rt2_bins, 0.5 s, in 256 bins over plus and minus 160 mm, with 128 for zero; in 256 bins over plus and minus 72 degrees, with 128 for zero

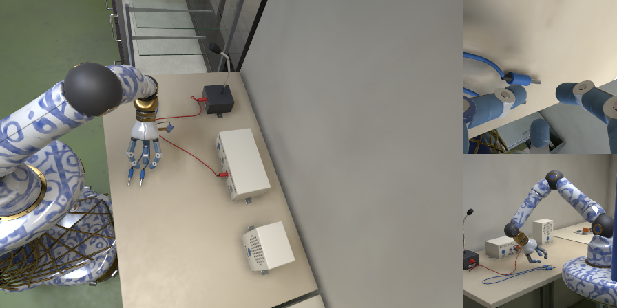R 410 -23 61, -27 -65 -71, -26 -66 71, 32, tips 0 -22 147, 22 12 147, -22 12 147. Base. Camera 323 -380 903, 40 29 -87, 86 -44 25

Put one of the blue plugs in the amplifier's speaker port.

0 125 131 127 128 128 124 198 128 128 128 128 128 128 128 128 128 128 128 128
